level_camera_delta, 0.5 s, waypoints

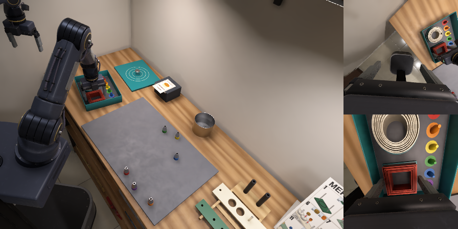R -318 892 918, 1 100 0, 88 -1 48, 93. L -596 637 942, 0 100 0, 99 0 -11, 110. Base. Camera 1791, 9 73 68, 99 -12 0

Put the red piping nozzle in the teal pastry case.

R523443472501503500500 L500500500 B500500500
